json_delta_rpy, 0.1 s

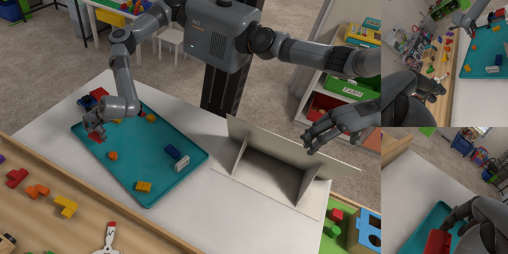R 647 -134 836, 0 0 -100, -5 -100 0, 38, tips 16 9 124, 27 82 125, 6 45 63, -14 43 56. L 462 560 1161, 0 0 -100, -62 78 0, 96, tips 17 13 122, 29 -106 123, 6 -107 125, -18 -107 121. Base. Camera 1008 502 1607, -59 -36 -72, -59 80 8

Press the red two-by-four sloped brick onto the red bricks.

{"right": {"position": {"x": -2.0, "y": -2.7, "z": 0.6}, "rotation": {"roll": 0.0, "pitch": 0.0, "yaw": 1.8}, "grip": 0.24}}
